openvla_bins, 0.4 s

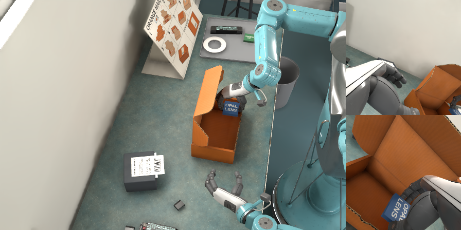R 214 -27 1484, 6 58 81, -96 -18 20, 50, tips 15 14 124, 21 78 126, 4 79 125. L 166 189 1282, 8 -63 77, 100 3 -8, 58, tips 15 -10 124, 22 -84 126, 5 -84 125. Base. Camera 2114, -5 -59 -80

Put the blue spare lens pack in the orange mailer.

88 172 104 128 128 128 92 128 128 128 128 128 128 128 128 128 128 128 128 128 128 128 155 128 128 128 128 128 128 128 128 128 128 128 128
